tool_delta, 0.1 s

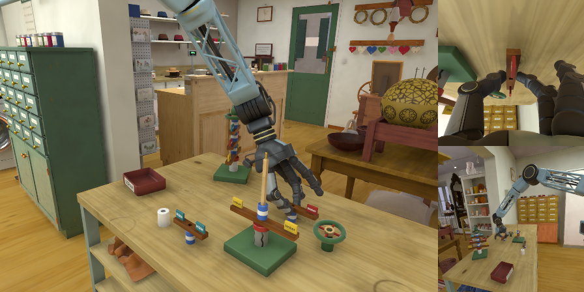R 195 382 689, 37 87 -32, 70 -4 72, 15, tips 0 -20 175, 30 95 176, 0 18 178, -30 95 176. Camera 431, 0 31 95, 100 -1 0

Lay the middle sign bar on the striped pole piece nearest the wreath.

R500500500500500500505t500498500i500501499m500503500r500501499
